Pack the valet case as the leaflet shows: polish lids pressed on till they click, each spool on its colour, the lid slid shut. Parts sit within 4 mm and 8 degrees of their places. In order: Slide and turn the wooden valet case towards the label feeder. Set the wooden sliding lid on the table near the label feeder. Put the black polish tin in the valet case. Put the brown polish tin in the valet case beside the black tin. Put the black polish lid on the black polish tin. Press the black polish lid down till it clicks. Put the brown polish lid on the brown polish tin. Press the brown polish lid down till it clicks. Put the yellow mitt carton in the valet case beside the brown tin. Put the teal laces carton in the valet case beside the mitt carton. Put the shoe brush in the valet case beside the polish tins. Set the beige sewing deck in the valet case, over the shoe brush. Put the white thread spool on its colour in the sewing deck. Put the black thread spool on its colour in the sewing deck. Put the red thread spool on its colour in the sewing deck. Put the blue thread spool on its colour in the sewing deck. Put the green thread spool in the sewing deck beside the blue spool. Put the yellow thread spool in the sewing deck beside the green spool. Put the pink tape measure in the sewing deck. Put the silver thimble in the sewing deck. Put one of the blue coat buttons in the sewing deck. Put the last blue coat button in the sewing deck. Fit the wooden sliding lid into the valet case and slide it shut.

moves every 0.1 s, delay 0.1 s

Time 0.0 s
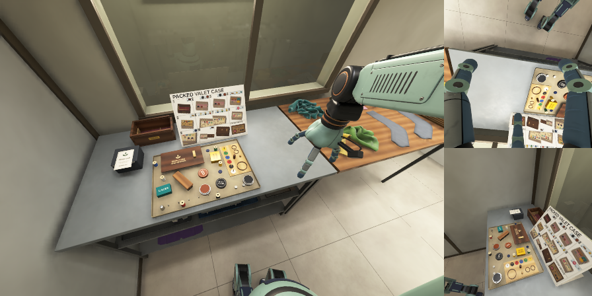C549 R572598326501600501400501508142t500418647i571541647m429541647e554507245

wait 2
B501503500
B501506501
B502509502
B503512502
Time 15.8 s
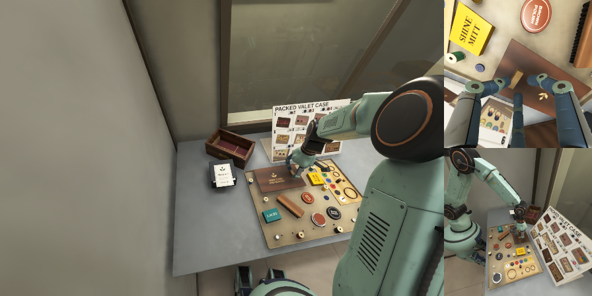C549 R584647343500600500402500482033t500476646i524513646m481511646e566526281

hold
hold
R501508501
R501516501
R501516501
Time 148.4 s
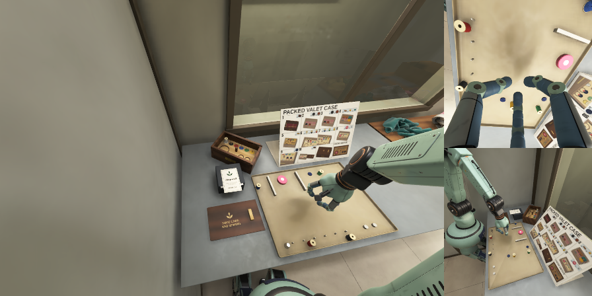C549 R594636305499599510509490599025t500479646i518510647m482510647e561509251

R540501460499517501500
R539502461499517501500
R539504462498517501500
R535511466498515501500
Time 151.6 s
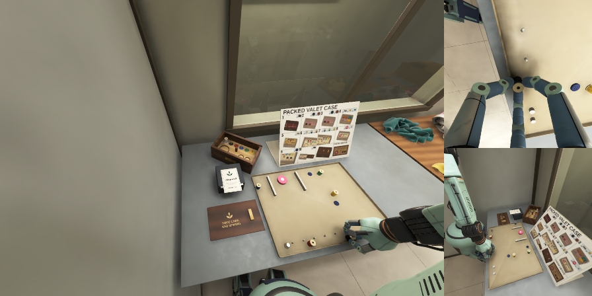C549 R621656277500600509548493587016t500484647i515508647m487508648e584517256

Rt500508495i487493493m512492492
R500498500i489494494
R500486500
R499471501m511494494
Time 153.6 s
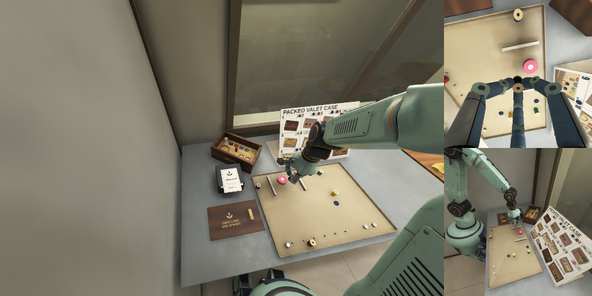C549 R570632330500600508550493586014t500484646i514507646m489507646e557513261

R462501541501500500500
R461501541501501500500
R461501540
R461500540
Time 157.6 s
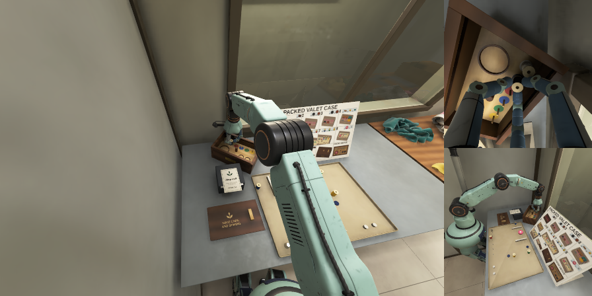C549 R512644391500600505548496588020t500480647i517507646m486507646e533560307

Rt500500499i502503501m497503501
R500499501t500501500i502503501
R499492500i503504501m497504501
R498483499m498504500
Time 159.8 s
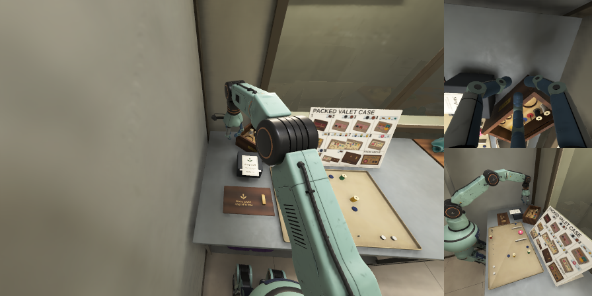C549 R511633391500600505548496587026t500479647i518510647m482511647e533557306

hold
hold
hold
hold
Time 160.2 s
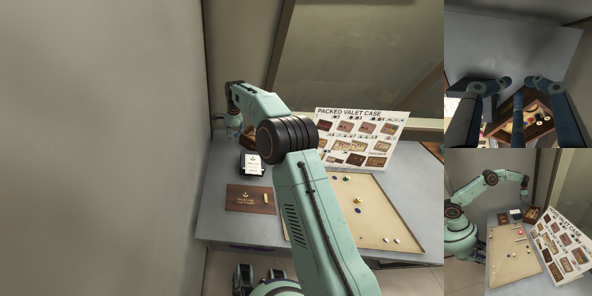C549 R511633391499600504548496587026t500479647i518510647m482511647e533556305

hold
hold
R505491494500497500500t500498500i502502500m498501500
R511484485500493501500
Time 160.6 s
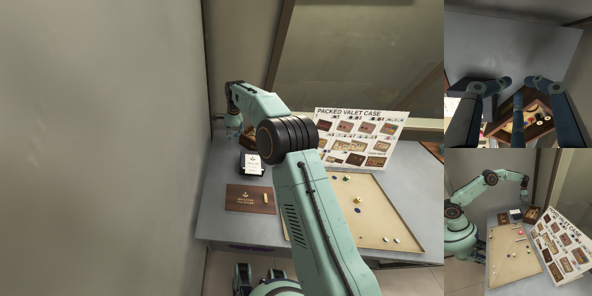C549 R511633391499600505548496587026t500479647i518510647m482511647e533556305

R520490472499489502500t500498500
R527500463499484502500
R529505459499482502500
R531506457498481502500
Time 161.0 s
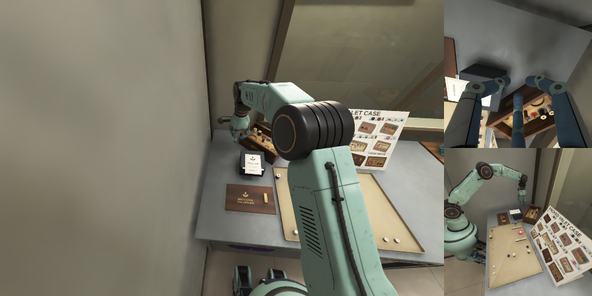C549 R519630380497600504533497594030t500477647i520512647m480512647e539541297

R530506457498482502500
R531506458499482502500
R530505459499482502500
R531506458499481502500
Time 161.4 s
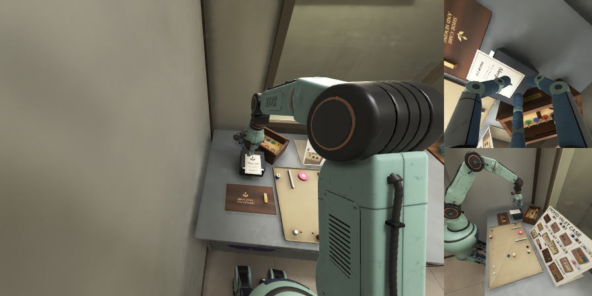C549 R532633361493600501505499600031t500477647i520512647m480512647e547528285

R531506458499481502500
R530506458500482503500
R530506458500482503500
R530505459500482503500
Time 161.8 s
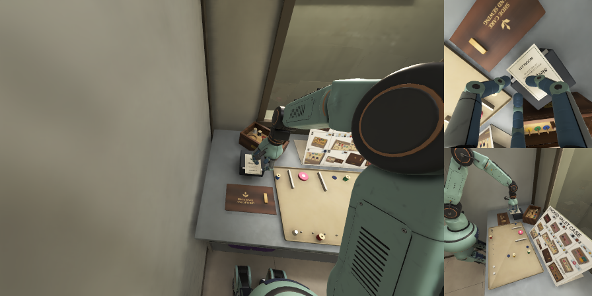C549 R546635342489599499477498597031t500477647i520512647m480512647e553520274

R530505459500481503500
R530506458500481502500
R530506458501482502500
R530506459501482503500
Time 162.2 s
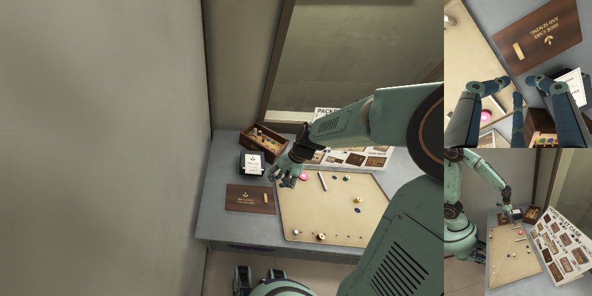C549 R559638324485599496451496587031t500477647i520512647m480512647e558515265

R530506459501482503500
R530506459501482503500
R530506459501482503500
R531506459501481503500
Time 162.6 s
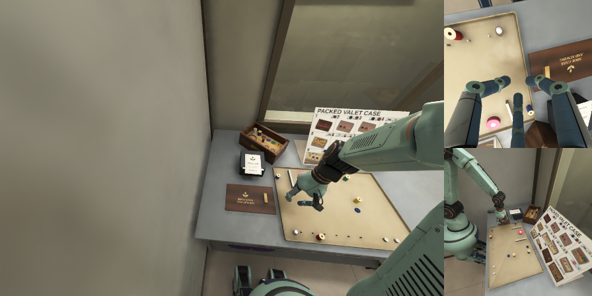C549 R573641305481598494430491570031t500477647i520512647m480512647e562512258

R531506459502481503500
R530506460502482503500
R527507464501484503500
R523509470501487502500
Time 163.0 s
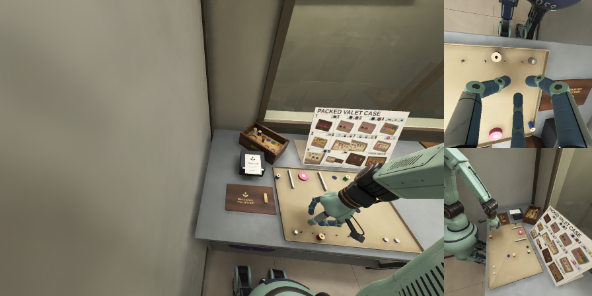C549 R586643287478597492414484548031t500477647i520512647m480512647e567511255

R515511482501491501500
R507512492
R502508497
hold
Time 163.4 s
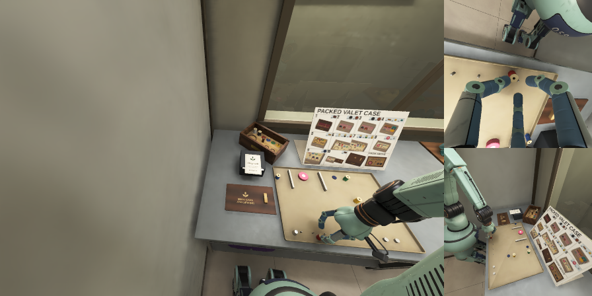C549 R593648278476597491408480535031t500477647i520512647m480512647e572513256

hold
hold
hold
hold
hold
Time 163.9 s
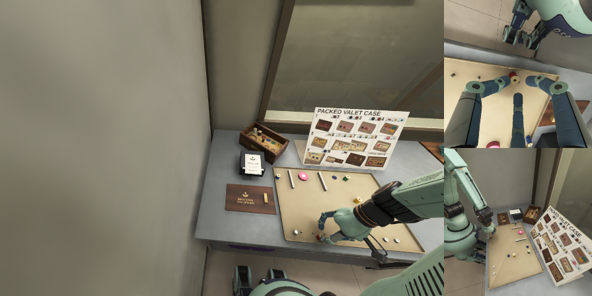C549 R593648277476597490408481535031t500477647i520512647m480512647e573513256

R500510500500499500500
R501519500
R501519500499499500500
R500513500
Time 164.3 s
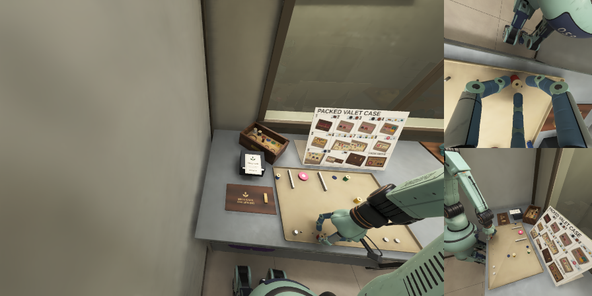C549 R593654277476597489408481534031t500477647i520512647m480512647e576515259

R500507500
hold
R500500500
hold
Rt500505500i496497500m504497500
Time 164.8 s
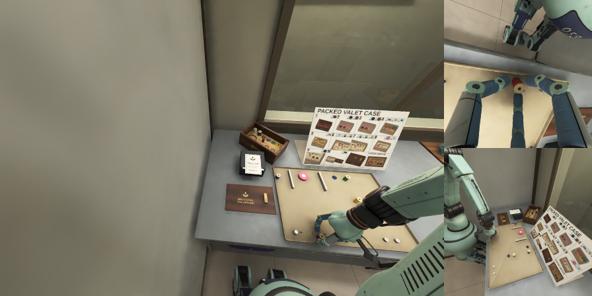C549 R593656277476597489408481534031t500477647i520512647m480512647e578517262

hold
Rt500505500i496497500m504497500
Rt500505500i496497500m505497500
Rt500505500i496498500m505498500
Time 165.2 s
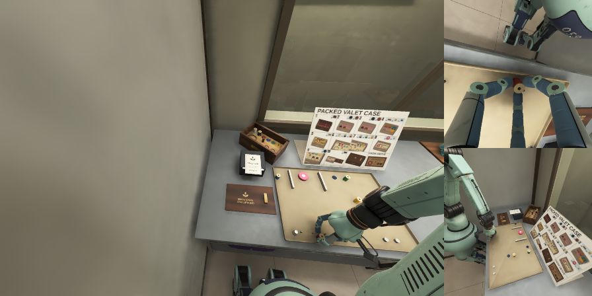C549 R593656277477597489408481534021t500482647i516509647m484509647e578517262

Rt500505500i495498500m505498500
Rt500501499i498499499m502499499
Rt500504497i493496496m506496496
Rt500507496i490494494m510493494
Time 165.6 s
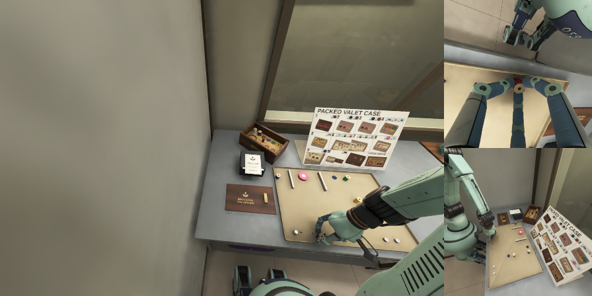C549 R593656277477597489408481534017t500484647i515509647m486508647e578517262

Rt500509496i489494494m511493494
R500498500m511494494
R500486500
R500471500
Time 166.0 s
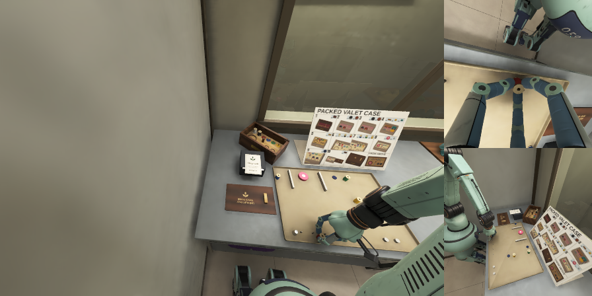C549 R593655277476597489408481534014t500485646i513508646m487507646e578517262

R499457501
R498450505500502500500
R496456517500508499500
R493466529499513498500
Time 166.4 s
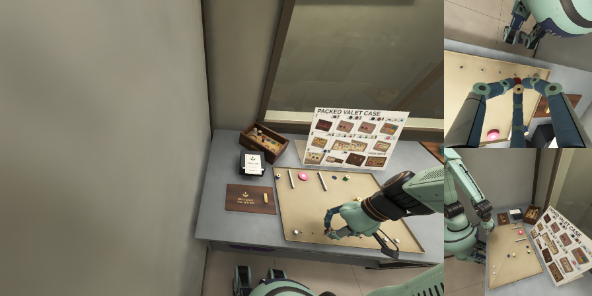C549 R593636280477597490409482537014t500485646i513508646m487507646e566510250

R491481536499516498500
R490492539499518497500
R490498539499518497500
R490500540500518497500
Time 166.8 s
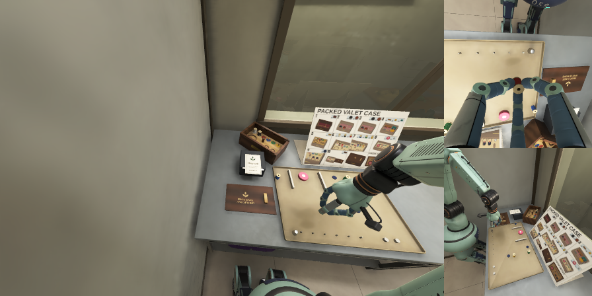C549 R588629295480598494420488559014t500485646i513508646m487507646e561508248

R490501540500518498500
R489501539500518498500
R490500539501519498500
R490500538501518498500
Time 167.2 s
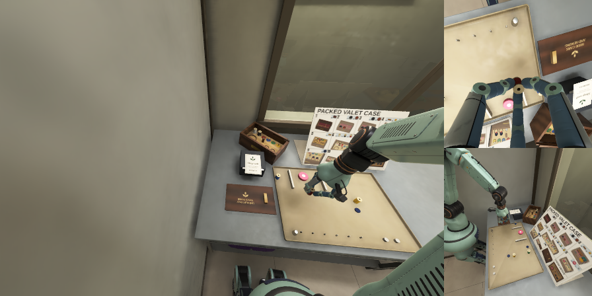C549 R584629313483599498439491578014t500485646i513508646m487507646e562511255

R490501538501518498500
R490501539502518498500i491494495
R490500540502519499500
R490500539501518499500
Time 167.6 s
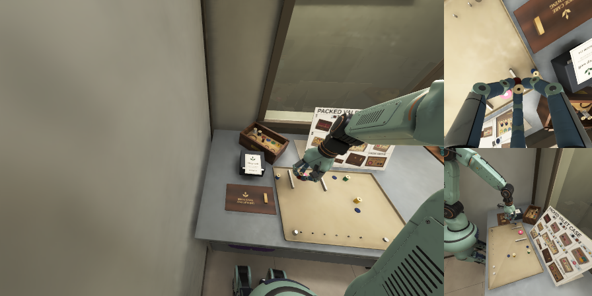C549 R579629330487599504462491592014t500485646i514508646m487507646e563514262

R490500539501518499500
R490500538502518499500
R490500538502519499500
R490501538502518500500
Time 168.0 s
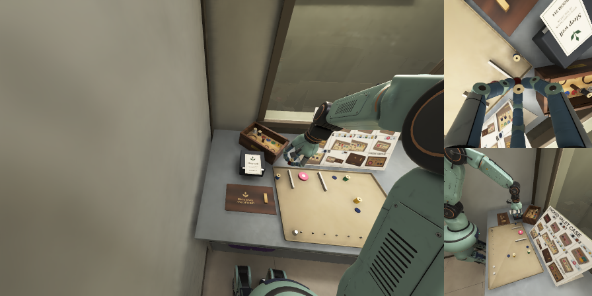C549 R575629347490599509489490599014t500485646i514507646m487507646e562518271

R489501539503518500500
R490500539503518500500
R490500539503518500500
R490500538503518501500
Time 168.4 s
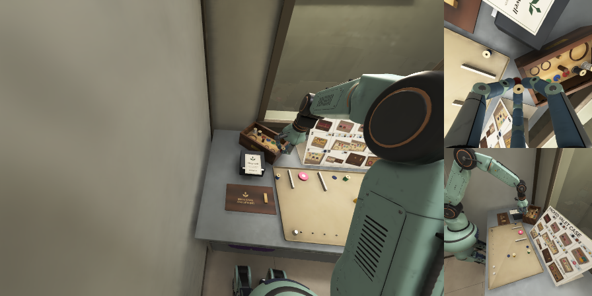C549 R570629365494599514517487598014t500485646i514507646m487507646e561524280

R490500538503518501500
R490500538503518501500
R490500538503518501500
R490501539504518501500
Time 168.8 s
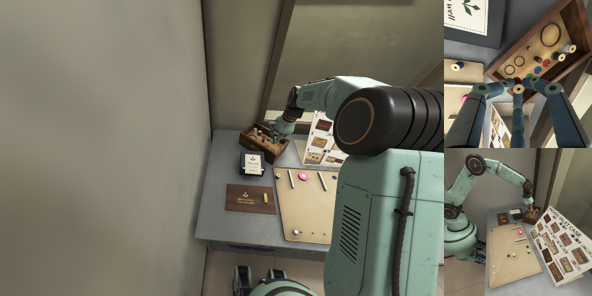C549 R566629382497598519544485589014t500485646i514507646m487507646e560532290

R490501539504518501500
R490502538504518501500
R491508533503515501500
R494515526503512502500
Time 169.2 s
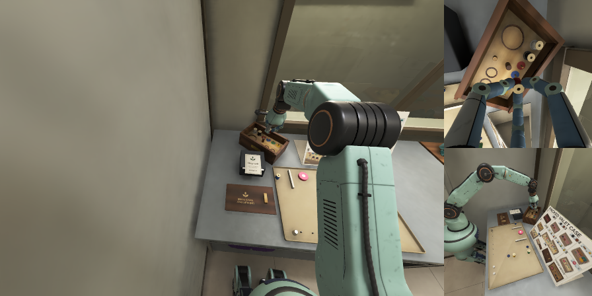C549 R561629399501597524566482573014t500485646i514507646m487507646e557544299

R496517515502507501500
R498515505
R500509501501500500500
Rm510493494
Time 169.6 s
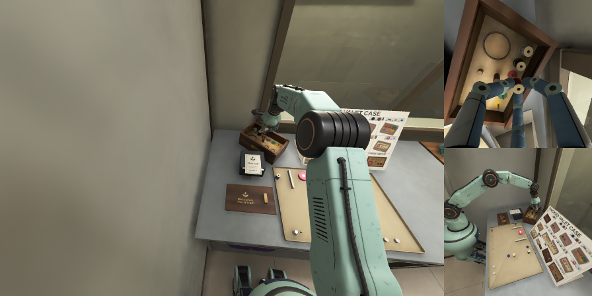C549 R560636405502597525572482566014t500485646i514507646m487507646e556553305

hold
hold
hold
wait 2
R500503500497501501500
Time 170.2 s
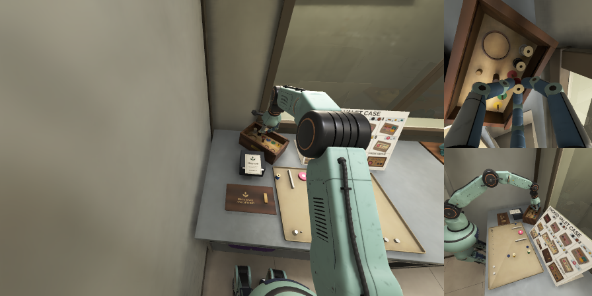C549 R560636405501597526572481566014t500485646i514507646m487507646e556553305

R499505501494503501500
R500507501493503501500
R500508501494502501500
R500509500496502501500
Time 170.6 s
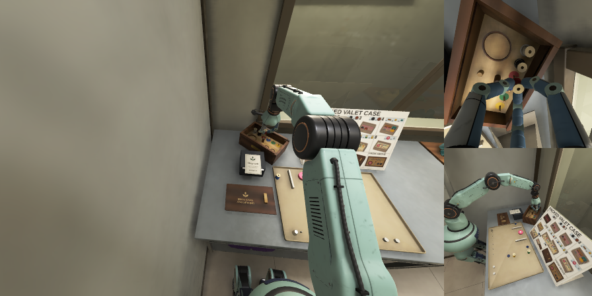C549 R560638405501598519575487565014t500485646i514507646m487507646e556559308

R500511500
R500513500
R500512500
R500507500
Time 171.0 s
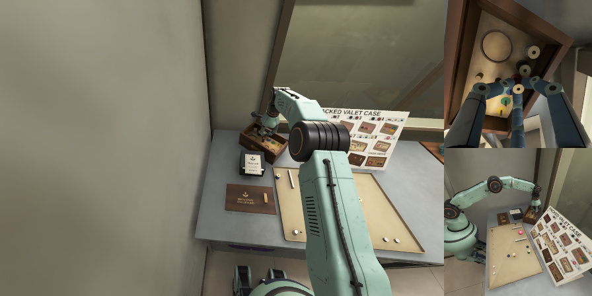C549 R560643405500599515576490564014t500485646i514507646m487507646e556564310

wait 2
R500500500t500507497i494496497m508495496
Rt500502499i498499499m503498499
Rt500499500i501501500m499501500
Rt500497500i503502500m497502500
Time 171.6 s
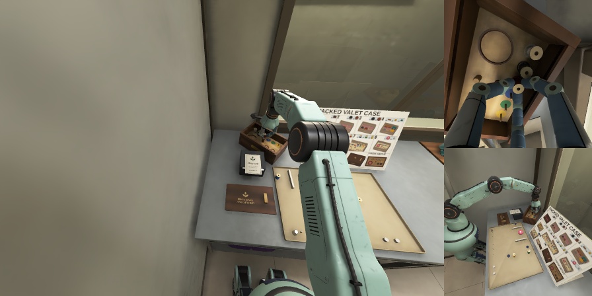C549 R560645405500599515576490564015t500485647i514507646m487507646e556564310

Rt500497500i503502500
hold
R500500500499500500500
Rm499500500
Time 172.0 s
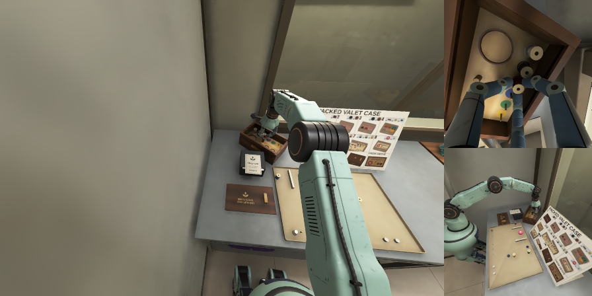C549 R560645405500599515576490564020t500481647i516508646m484509646e556564310

R500499500i502502501
R499488499
R499475496i502503501
R500467488500501500500t500499500i500501500m500501500
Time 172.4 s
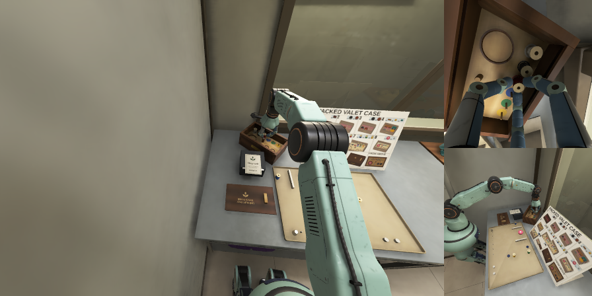C549 R560643404501599515576490564022t500481647i517509646m483509646e556564310

R502466479499502500500m499501500
R505478466498504500500
R507492454498505500500
R507499448498505500500
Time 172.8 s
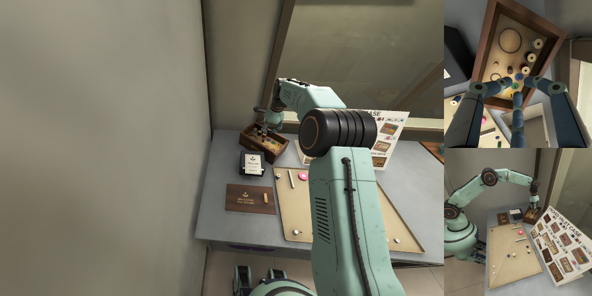C549 R561630395501599514578490562024t500480647i518510646m483510646e556548302

R506499448498505500500
R507500448497505500500
R507500448497505499500
R507502449497505499500
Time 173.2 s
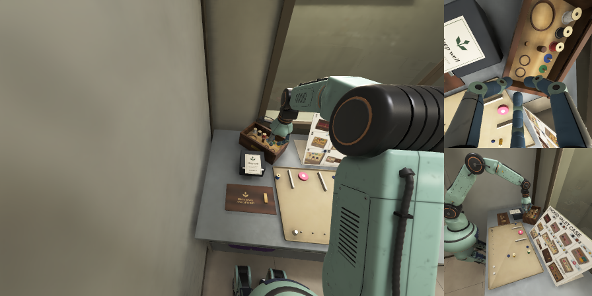C549 R564630372502599512582492556024t500480647i518510646m482510646e557530287

R507505450497505500500
R507514454498505500500
R506524461498504499500
R503531474498503499500
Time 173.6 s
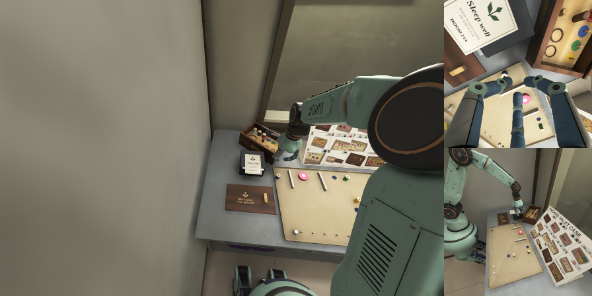C549 R567633351503599510586492550024t500480647i518510646m482510646e557520275

R501532487
R501525495
R501516498
R500508499
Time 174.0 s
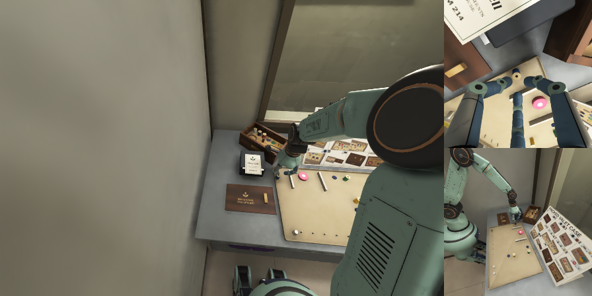C549 R568646343504600508588493548024t500480647i518510646m482510646e558522277

hold
hold
hold
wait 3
R500511501t500497500i503502500m497502500
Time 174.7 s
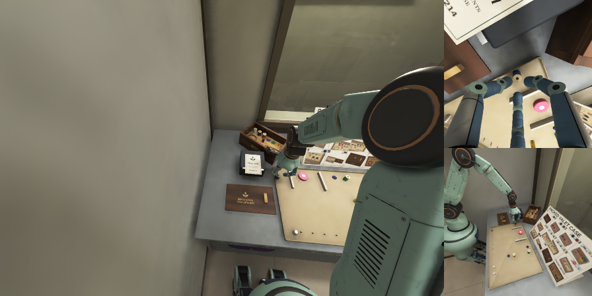C549 R568648342504600508588493548024t500480647i518510646m482510646e558522278

R500520502500501500500
R500519502t500497500m498502500
R499513501
R499507499
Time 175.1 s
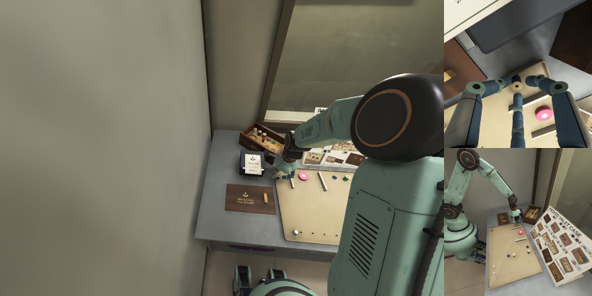C549 R568655343504600508588493547031t500477647i520512646m480512646e559526282

R500502499
hold
hold
Rt500505500i496498500m504498500
hold
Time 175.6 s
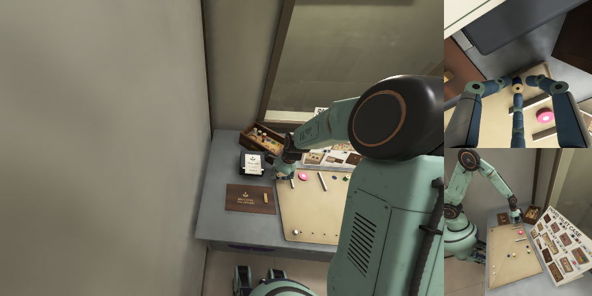C549 R568656343504600508588493547031t500477647i521512646m480512646e559526283

Rt500505500i496498500m504497500
Rt500505500i496498500m504497500
Rt500505500i496498500m504497500
Rt500505500i496498500m504498500
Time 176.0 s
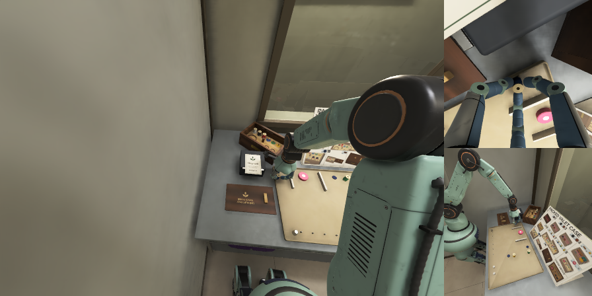C549 R568656343504600508588493547019t500483647i516509646m485509647e559526283

Ri496497500m504498500
Rt500503498i497498498m504498498
Rt500506497i493495496m508495496
Rt500509495i489493493m511493493
R500498500i489494494
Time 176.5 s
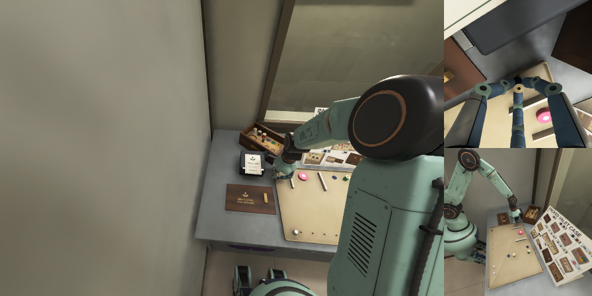C549 R568656343504600508588493547015t500485647i514508647m486508647e559526283

R500488500
R500475500
R500462501
R500454503
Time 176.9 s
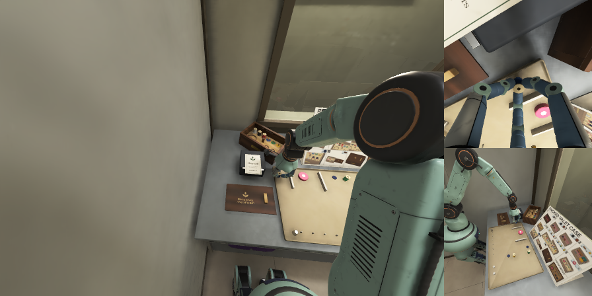C549 R568650343504600508588493547014t500486646i514508646m487507646e558524280

R499455513499498500500
R499463526499496500500
R499476539500494501500
R498490546500494501500
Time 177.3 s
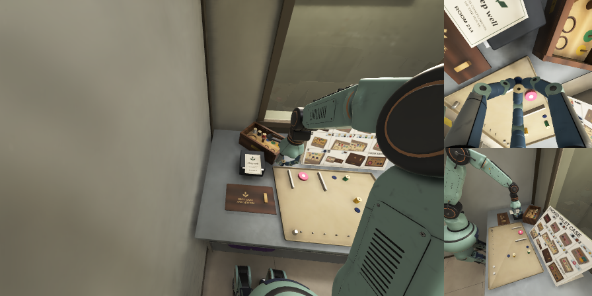C549 R568631349504600508587492550014t500486646i514508646m487507646e557519274

R498498549500494500500
R498500550500493500500
R499500550501493500500
R499501550501493500500
